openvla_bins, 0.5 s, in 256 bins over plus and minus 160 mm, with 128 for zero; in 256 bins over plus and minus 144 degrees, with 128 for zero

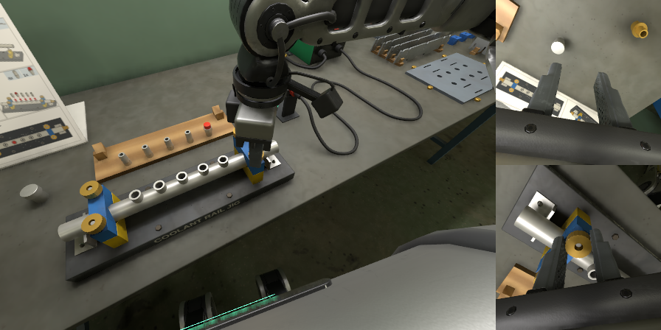R 17 -21 362, 0 59 81, -18 79 -58, 27. L -413 -6 218, -8 54 84, -62 63 -47, 37. Base. Head -17 54. Camera 388, 0 -59 -80

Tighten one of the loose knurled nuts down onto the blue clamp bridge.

128 129 128 128 154 163 0 128 128 128 128 128 128 87 128 128 128 128 128
